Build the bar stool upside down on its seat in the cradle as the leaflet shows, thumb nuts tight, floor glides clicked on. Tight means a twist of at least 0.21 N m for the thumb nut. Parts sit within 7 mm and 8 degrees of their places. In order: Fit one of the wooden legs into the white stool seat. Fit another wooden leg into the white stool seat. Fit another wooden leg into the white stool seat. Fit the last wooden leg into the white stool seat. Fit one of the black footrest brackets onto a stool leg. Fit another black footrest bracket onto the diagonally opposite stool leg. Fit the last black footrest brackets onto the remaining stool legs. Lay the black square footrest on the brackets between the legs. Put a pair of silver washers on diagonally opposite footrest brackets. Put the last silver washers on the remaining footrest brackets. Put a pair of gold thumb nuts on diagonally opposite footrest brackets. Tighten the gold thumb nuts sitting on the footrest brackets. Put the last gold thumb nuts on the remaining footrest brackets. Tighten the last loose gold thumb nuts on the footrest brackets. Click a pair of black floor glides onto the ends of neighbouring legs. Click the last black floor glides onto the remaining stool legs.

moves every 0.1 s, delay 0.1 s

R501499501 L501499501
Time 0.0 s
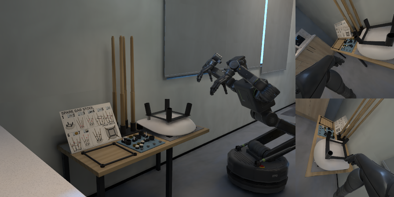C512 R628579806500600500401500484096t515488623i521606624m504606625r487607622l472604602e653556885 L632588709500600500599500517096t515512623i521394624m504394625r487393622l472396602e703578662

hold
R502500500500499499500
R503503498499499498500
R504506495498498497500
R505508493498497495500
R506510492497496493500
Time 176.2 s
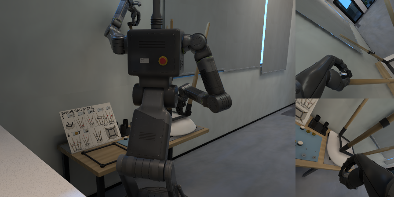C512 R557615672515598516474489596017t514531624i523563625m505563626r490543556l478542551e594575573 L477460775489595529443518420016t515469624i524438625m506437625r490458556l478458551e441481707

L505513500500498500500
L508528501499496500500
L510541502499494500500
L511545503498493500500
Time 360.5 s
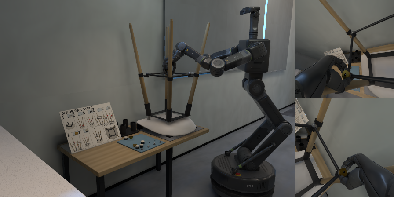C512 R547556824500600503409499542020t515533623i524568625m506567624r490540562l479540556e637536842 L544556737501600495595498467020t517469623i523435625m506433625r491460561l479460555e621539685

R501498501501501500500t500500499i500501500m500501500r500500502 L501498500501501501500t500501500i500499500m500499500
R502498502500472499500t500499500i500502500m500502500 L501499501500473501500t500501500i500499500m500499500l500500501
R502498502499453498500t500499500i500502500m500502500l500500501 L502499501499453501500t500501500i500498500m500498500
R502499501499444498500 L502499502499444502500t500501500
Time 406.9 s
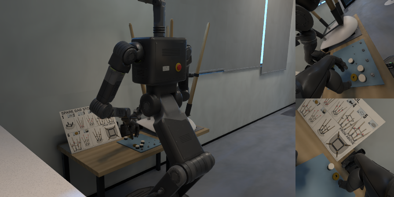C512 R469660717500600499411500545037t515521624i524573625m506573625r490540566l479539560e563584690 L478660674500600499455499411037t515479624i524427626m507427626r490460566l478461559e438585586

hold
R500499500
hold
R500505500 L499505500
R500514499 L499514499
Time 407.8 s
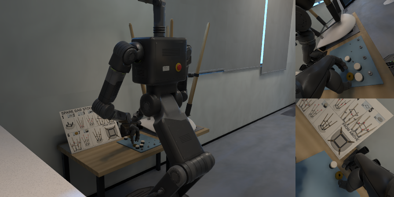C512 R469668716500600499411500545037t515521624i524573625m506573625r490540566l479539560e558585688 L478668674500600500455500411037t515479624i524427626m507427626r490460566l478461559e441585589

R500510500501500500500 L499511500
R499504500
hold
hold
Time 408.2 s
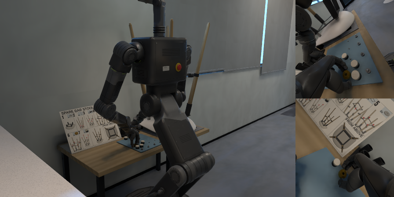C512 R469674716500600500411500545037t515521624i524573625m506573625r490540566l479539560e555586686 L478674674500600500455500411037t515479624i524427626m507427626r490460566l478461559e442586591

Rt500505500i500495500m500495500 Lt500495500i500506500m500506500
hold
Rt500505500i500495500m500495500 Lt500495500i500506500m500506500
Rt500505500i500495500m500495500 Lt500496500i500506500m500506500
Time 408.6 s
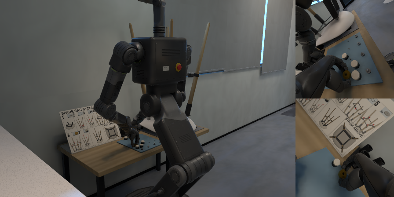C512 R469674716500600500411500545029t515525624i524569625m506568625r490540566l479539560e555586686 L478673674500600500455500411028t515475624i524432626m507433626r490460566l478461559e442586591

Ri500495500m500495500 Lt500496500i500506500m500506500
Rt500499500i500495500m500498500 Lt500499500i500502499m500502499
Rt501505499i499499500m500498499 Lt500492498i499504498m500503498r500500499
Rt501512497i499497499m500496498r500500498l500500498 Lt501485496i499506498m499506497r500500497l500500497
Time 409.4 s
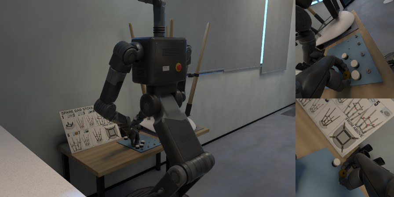C512 R469674716500600500411500545022t515528624i524565625m507565625r490540563l479539557e555586686 L478674674500600500455500411021t515472624i524436626m506437625r490460563l479460556e442586591

Ri499492498r500500497l500500498 Lr500500497l500500498
Rt501512497i499495499m500494498r500500497l500500498 Ll500500498
Rl500501498 Lr500499497l500500498
Rr500501498l500501498
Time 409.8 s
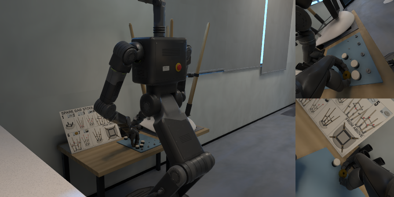C512 R469674716500600500411500545022t515528624i524565625m506565625r491540559l479539554e555586686 L478674674500600500455500411021t515472624i524436625m506437625r490460559l479460554e442586591

Lr500499498l500499498
L501499500
Rr499501499l500501499
L501500500r500499499l500499499
hold
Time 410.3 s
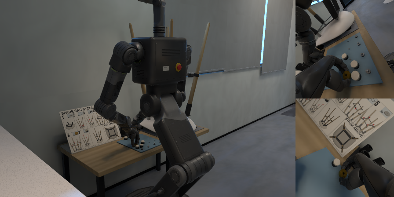C512 R469673716500600500411500545022t515528624i524565625m506565625r490541557l479541552e555586686 L478674674500600500455500411021t515472624i524436625m506437625r490459557l478459551e442586591

Rr500501499l500501499
hold
R500498500 L500497499
R500491500 L500487499
R500482500 L499474500
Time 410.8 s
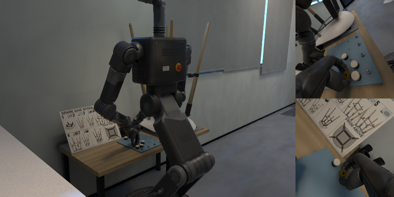C512 R469673716500600500411500545022t515528624i524565625m506565625r490542556l478542551e555586686 L478673674500600500455500411021t515472624i524436625m506437625r490458556l478458551e442586591

R500474499 L494463501500498500500
R501471498 L486457502500495500500
R504468494i499493498m500493497r500501499 L476456504500492500500e481492486
R508465488500499500500t500514496m500492497e523494506 L466457506500489500500e480491488
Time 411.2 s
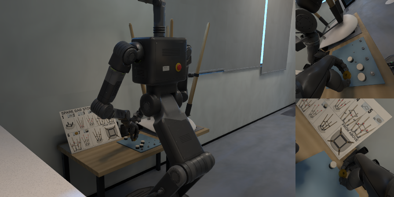C512 R469664716500600500411500545022t515528624i524565625m506565625r490542556l478542551e561585688 L476660674500600500457500410021t515472624i524436625m506437625r490458556l478458551e438585585

R512464483500498499500t501516496i499492498m500491497e527494504 L459459507500486500500e481490490
R515466479t501517495e526494501 L457460507500485500500
R515467476499498500500e525495498 L457460507500485500500
R514467477500498500500e522495499 L458461506500486500500
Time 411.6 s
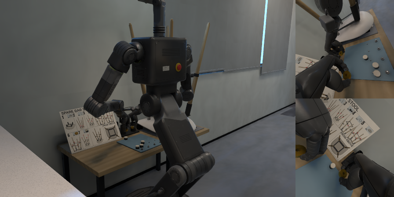C512 R473650710500600500410500544022t515528624i524565625m506565625r490543555l478542551e571583689 L460643677500600500474500403021t515472624i524436625m506437625r490458556l478458551e430581581

R512465477500498499500 L457460506500486500500
R509464477500498499500 L458458506500486500500
R507463478 L459457505500486501500
R505463479500498500500 L460457505500486501500
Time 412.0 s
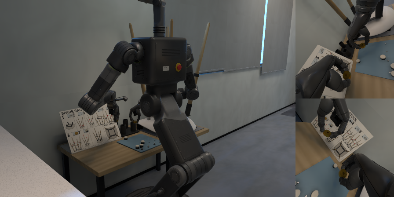C512 R479637700501600501409500541022t515528624i524565625m506565626r490543555l478542551e579581688 L443627680500600501494501400021t515472624i524436625m506437625r490458556l478458551e424577579

R505462481500498499500 L460457505500486500500
R504463482500498499500 L461457505500486500500
R502467485 L465462504500488500500
R501475488500499499500 L473469503500490500500
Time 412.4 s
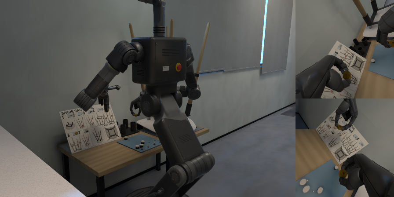C512 R481621692501600501408500539022t515528624i524565625m506565626r490543555l478542551e581580688 L427610682500600501514501401021t515472624i524436625m506437625r490458556l478458551e418572581

R501485493 L484481502500494500500
R500494497500499500500
hold
L500500500500500501500
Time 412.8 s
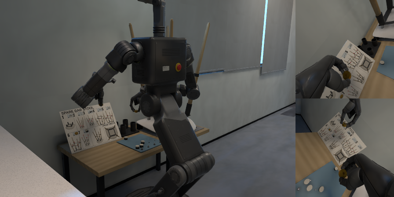C512 R481615689501600501408501538022t515528624i524565625m506565626r490543555l478542551e580581689 L419601683500600501524501403021t515472624i524436625m506437625r490458556l478458551e415569582

hold
L501499500
hold
B500499497
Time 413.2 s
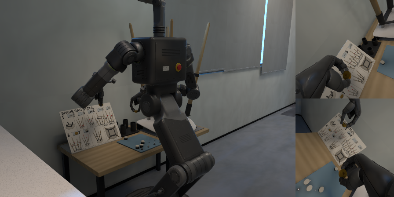C512 R481615689501600501408501538022t515528624i524565625m506565626r490543555l478542551e580581689 L420601683499600501524501403021t515472624i524436625m506437625r490458556l478458551e415569582

B499497489
B497493476
B494489463
B493485452
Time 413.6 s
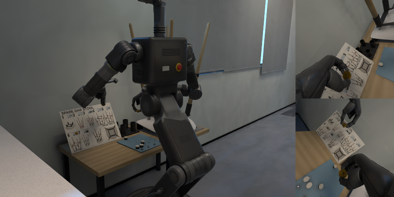C512 R486615692502600501410501543022t515528624i524565625m506565626r490543555l478542551e584581687 L425601688499600501519501402021t515472624i524436625m506437625r490458556l478458551e416569586

B491483443
B490481434
R501499500 B489479428
B489477423
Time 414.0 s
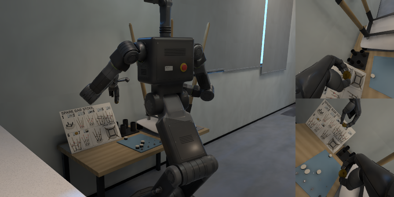C512 R509615698502600501418501558022t515528624i524565625m506565626r490543555l478542551e603581677 L448601705499600501501501400021t515472624i524436625m506437625r490458556l478458551e420569605

Rm499490496 Lt503482495i499510497m500506498r499499499 B488477422
B488477422
B488478423
B489479428
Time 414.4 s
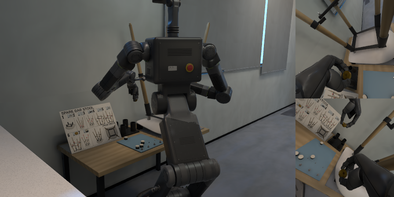C512 R540615700502600500434501575022t515528624i524564625m506565625r490543555l478542551e626581658 L482601721500600501478501402021t515472624i524436625m506437625r489457556l478458551e432569630

L499499499 B490481436
B492484445
B494487455
B496490466
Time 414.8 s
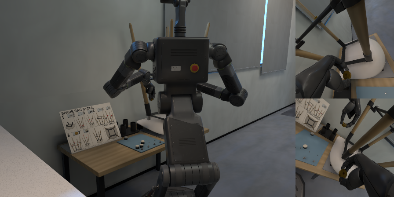C512 R564615696501600500449500586022t515528624i524564625m506565625r490543555l478542551e642581638 L511601727499600501461501408021t515472624i524436625m506437625r489457556l478458551e446569648

B497493479
B498497491
hold
hold
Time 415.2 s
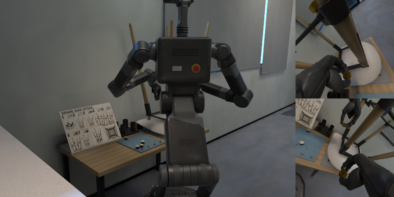C512 R571615694502600500453501588022t515528624i524564625m506565625r490543555l478542551e646581630 L519601728500600501456501410021t515472624i524436625m506437625r489457556l478458551e452569654

hold
hold
hold
R502489510 L495490506500497500500
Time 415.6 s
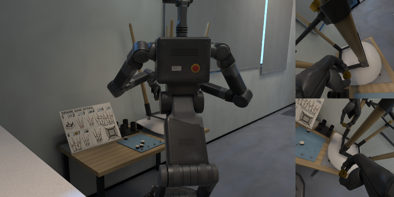C512 R570615694502600500453501588022t515528624i524564625m506565625r490543555l478542551e646581630 L519601728500600501456501410021t515472624i524436625m506437625r489457556l478458551e452569654

R503478521 L489480513500494500500
R504468531 L485469519500491500500
R505464535500499499500 L484465521500489500500
R507459537 L484459523500488500500
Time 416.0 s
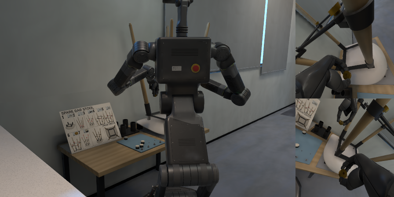C512 R572606703502600500453501588022t515528624i524564625m506565625r490543555l478542551e645580637 L514593733500600501464501407021t515472624i524436625m506437625r489457556l478458551e451567657

R507458537 L486457522500488500500
R507457535500499500500 L489455519501488500500
R507456534 L492454518501488501500
R507455533500499500500 L493455520500486501500
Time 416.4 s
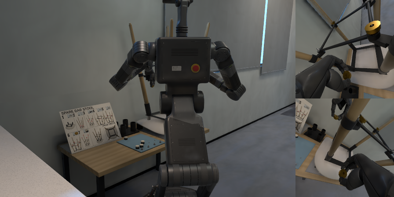C512 R575589718503600500452501588022t515528624i524564625m506565625r490543555l478542551e643575653 L509576742500600502481502402021t515472624i524436625m506437625r489457556l478458551e453560665

R507456532 L494458523500485501500
R508458534500499499500 L494464525500484501500
R508459536 L494468526501484501500
R508461538 L495472526501483501500
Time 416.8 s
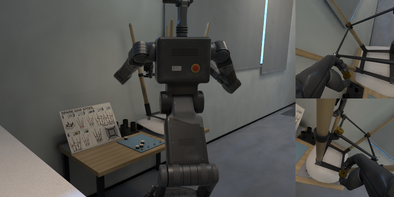C512 R578572732504600500451502587022t515528624i524564625m506565625r490543555l478542551e640566668 L507560752499600501502501400021t515472624i524436625m506437625r489457556l478458551e460552676

R508463539 L495475526501483501500
R509465541 L496478526501483501500
R509468543 L496481527501483501500
R510470545501500499500 L496482527501483501500
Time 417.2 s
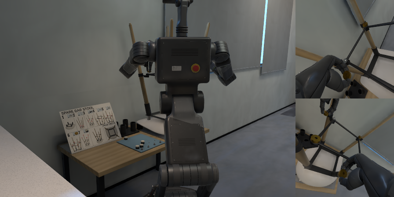C512 R581558749504600499451502587022t515528624i524564625m506565625r490543555l478542551e636555681 L504551764497600501526502404021t515472624i524436625m506437625r489457556l478458551e468542684

R509472545 L495483527500483501500
R510474546 L495485527500484501500
R510477546 L496488527501484501500
R509486541i498491497m500490496 L496495522501486501500
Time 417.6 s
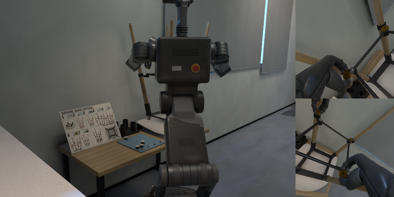C512 R586547768504600499450503587022t515528624i524564625m506565625r490543555l478542551e630542691 L503545776496600500548502412021t515472624i524436625m506437625r489457556l478458551e478531691

R506496531501500499500 L497501515501489501500
R503500518 L498503508
Lt504482495
R500499499501500500500
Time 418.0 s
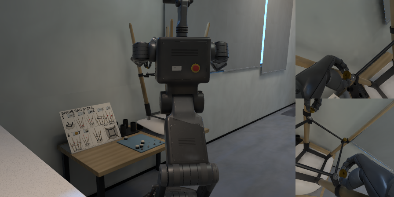C512 R588545780505600499450503587022t515528624i523564625m506565625r490543555l478542551e624532696 L502545782495600500559503419021t515472624i524436625m506437625r489457556l478458551e487524693

hold
hold
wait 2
R499498498 L499498498
hold
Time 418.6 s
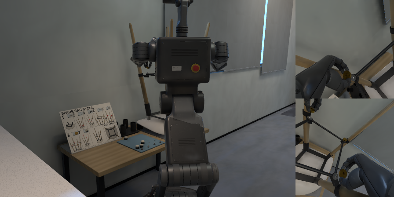C512 R588545780505600500450502587022t515528624i523564625m506565625r490543555l478542551e624532696 L502545782495600500559503419021t516472624i524435626m506437625r489457556l478458551e487524693

R499498498
hold
hold
R499506498 L499506499
R499512497 L498513499
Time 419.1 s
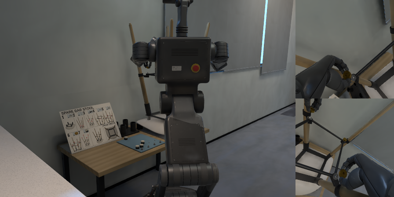C512 R588545779505600500450502587022t515528624i523564625m506565625r490543555l478542551e624533696 L502545781495600500559503419021t516472624i524435626m506437625r489457556l478458551e487524693

R499514497 L498515499t501482494i498511497
R499511498 L499511499
R500509499 L499508499
R500509499 L499508498
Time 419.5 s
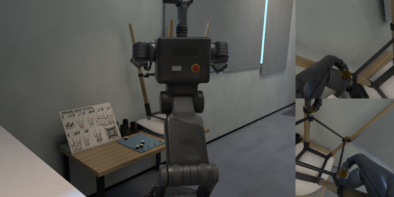C512 R588550779505600500450502587022t515528624i523564625m506565625r490543555l478542551e625536695 L502551782495600500559503419021t515472624i524435626m506437626r489457556l478458551e486527692

R500509498 L499509498
R500508498 L499509498
R500504499 L499505499
hold
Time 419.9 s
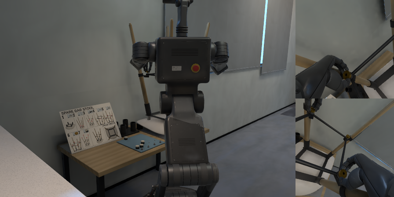C512 R588555779505600500450503587022t514528624i523564625m506565625r490543555l478542551e625538694 L501555782495600500558503419021t515472624i524435626m506437626r489457556l478458551e486530692

hold
R499501498t501513497i499494499m500493498 L500502498500500499500t502487497i498509498m500505499
R499502498500504501500t500504499i500498499m500498499 L501502498500503498500t501495499i499503499m500502499
R499502498501522501500t500501500i500499500m500499500 L501503498498522498500t500501500i500499500m500499500e480507496
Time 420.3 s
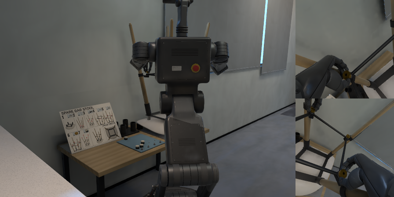C512 R588555779504600500450502587022t514528624i523564625m506565625r490543555l478542551e625538694 L502555782496600501558503419021t515472624i524435626m506437626r489457556l478458551e486530692

R499502498501543500500t500501500i500499500m500499500 L500503499497543499500m500500499
R499502498501555500500 L499502498498556500500t500499500i500501500m500501500
R499500499502558500500 L499499498499558499500m500501500
R500499498502556500500t501502500 L500499498499556499500t500496499i499504499m500502499r501503510l501503509
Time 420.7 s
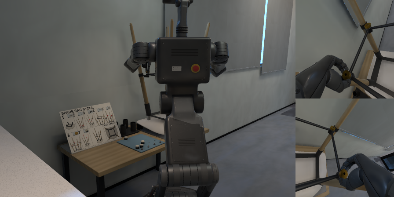C512 R588556779503600499506501600024t513526625i524564625m506566626r490543555l478542551e622542693 L502556782496600500503500400024t516474624i524433626m506436625r489457556l478458551e476533690

R500499498502553499500t501501499i500501499m500499499 L501499498498552499500t500493499i499505499m500503499r501503505l501503504e495482503
R500499498502537499500t502497499i500506499m500503499 L501499499499537499500t500497500i500502500m500501500r500500501l500500501
Rt502496499m500504499 Lt500501500i500499500m500500501r499499496l500498496
R501499498500489499500 L501499498501489500500t500502500i500498500m500498500l500499498
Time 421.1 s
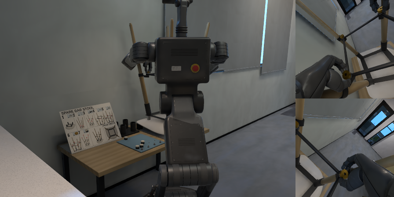C512 R588556779503600500562498578028t515525624i524568624m506568625r490543555l478542551e610539696 L501556782497600500445498416024t516474625i524434626m506436625r490459560l478460554e472528690

R501498499498465500500t500499500i500500501m500502500r500500501 L501499498501464501500t500502500i500497500m500497500r500500498l500499499
R502499499498450500500i500500501r500499502l500499501e536508492 L501499498502449501500t500503500i500497500m500497500l500499499
R502498498498444500500m500500501r500498506l501498505 L501498499503444500500t500503500i500496500m500495500r500499499e517508502
R502498498498442501500r500499504l500498504 L501498499503442500500t500501500r500500502l501502502
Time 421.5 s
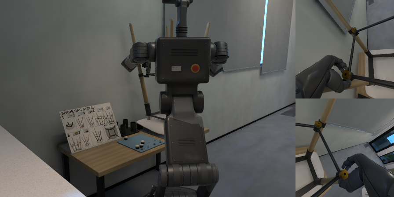C512 R588556779504600499518500598033t515523624i524570625m506571625r490542557l478541552e617541694 L501556781496600499492499400030t516477624i524430626m506433626r490459557l478458552e471532689

R501498499498442501500t500499501r500499506l501499507 L501498499502442500500t499498500i500502500m500501500r500501507l501503505
R500499500499456501500t500503501i500496500m500495500r500499506 L500498499502456501500i500503499m500501500r500501508l501502507
R499498500501478501500t500504500 L500498499501478501500t500487497i499509498m500507498r500500504l500500504
R499497499501508501500t500503500i500499500m500499500l500500501 L499499499499508501500t500497500i500504500m500503500r500500503l500500502
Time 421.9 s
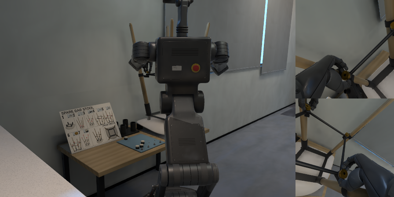C512 R588556779504600499452503588029t515524625i524568625m506568626r490540565l479539559e625539693 L502556782497600501557502418029t515475624i524432625m506432625r490460565l479461558e483531691

R498498498501535501500t500510498i500496499m500496498r500500499l500500499 L498499498498535501500t501493499i500503500m500504499r500500501
R498498498502551500500t501517496i499492498m500492497r500500497l500500497 L497499498498552500500t501484496i499507498m500508497r500500498l501500498
R498499498502557500500t502519494i499491497m500490496 L498499498498558499500t501477492i498510496m500510495
R499498499502557499500t503516495i499493498r500500497l501500497 L499499499498557499500t500483494i499508497m500507497r500500497l501499497
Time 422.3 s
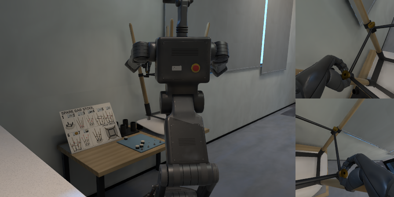C512 R588556779503600500498501600022t514529624i524565625m506566625r490540564l479539558e624541693 L502556781496600499512500401022t516472624i523434625m506435625r490460564l479461558e477533690

R499498500502555499500t503514496m500491497r500500497 L500498499499554499500t499485496i499509498m500508498r500500497l501500498e488485501
R499498499502544499500t501508498i499496499m500495498r500500499l500500499 L500497499500544499500t499491498i500505499m500505499r500500499l500500499
R499498498501525499500t500501500i500499500m500499500r500500501l500500501 L500497499500525499500t500498500i500501500m500501500r500500501l500500501
R500498498500500499500t499499500i500501500m500501500r500500502 L501498499500500499500t501500500i499499500m500499500r500500502
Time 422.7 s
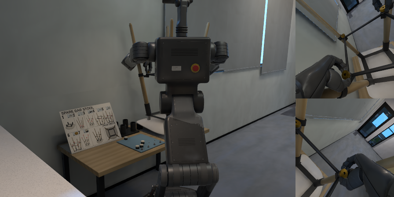C512 R588556779503600500561498579023t515529624i524565625m507567625r491540562l479539555e611539696 L502556781496600500447498415023t516472624i524434625m506435625r490460562l479461556e472529690

R501499499499474500500t500499500i500501500m500501500l500500501 L501499498501474500500t500501500i499498500m500498500
R501499498498455500500t500499500i500502500m500502500 L501499498502455501500t500501500i500498500m500498500
R502498498498445500500t500498500i500502500m500502500 L501499498502445500500i500498500
R501499499498442501500 L502498499502443500500
